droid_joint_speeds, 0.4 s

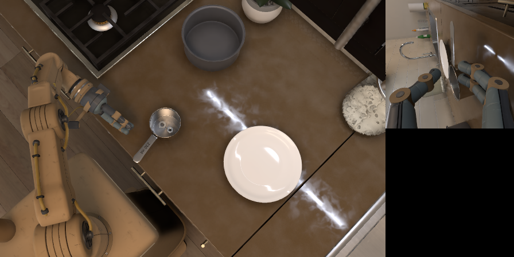R joints -61 80 50 -101 147 -91, 300 146 75, 18 -94 -28, -5 27 -96, 21, tips 0 -18 122, 10 17 123, -10 17 123. Torso joints 518. Camera 238 -154 985, 19 20 -96, 73 -69 0

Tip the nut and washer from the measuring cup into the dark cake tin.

[0.05, 0.03, 0.17, 0.18, -0.29, 0.32, 0.80, 0.000, 0.000, 0.000, 0.000, 0.000, 0.000, 0.000, 0.000, 0.000, 0.000]
